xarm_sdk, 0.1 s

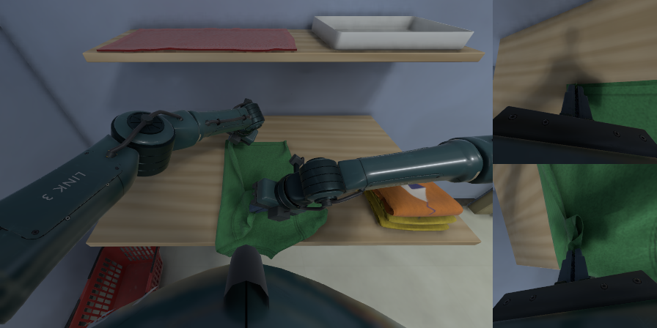R 373 -24 841, 27 48 -83, 5 -87 -49, 3. L 690 53 815, 54 32 -78, -18 -86 -48, 3. Base. Head 0 45. Camera 111 0 1259, 71 0 -71, 0 -100 0
right.set_servo_cartesian([372.7, -23.8, 841.3, -149.7, -15.0, -5.6])
right.set_gripper_position(26)
left.set_servo_cartesian([690.3, 52.9, 815.5, -148.2, -24.1, -26.2])
left.set_gripper_position(27)
base.move(0.0, 0.0, 0.0)
head.move(0.0, 45.0)

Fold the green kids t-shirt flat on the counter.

right.set_servo_cartesian([373.0, -30.4, 824.5, -147.8, -13.3, -6.8])
right.set_gripper_position(0)
left.set_servo_cartesian([690.3, 50.1, 811.9, -146.0, -23.1, -27.0])
left.set_gripper_position(0)
base.move(-0.1, 0.0, 0.0)
